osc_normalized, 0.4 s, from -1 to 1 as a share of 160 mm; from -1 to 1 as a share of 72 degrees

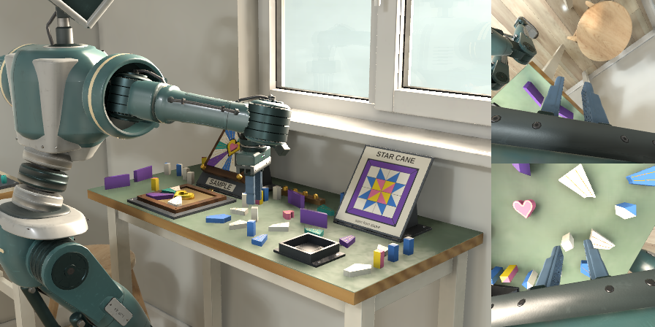R 365 -271 66, 0 0 -100, -91 -42 0, 32. L 289 398 155, 0 -1 -100, 80 60 -1, 28. Base. Camera -763 -1481 572, 65 72 -25, 74 -68 -2

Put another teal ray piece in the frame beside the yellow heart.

[0.149, -0.666, -0.002, -0.006, 0.002, -0.120, 0.41, 0.000, 0.000, 0.000, 0.000, 0.000, 0.000, 0.50, 0.000, 0.000, 0.000]
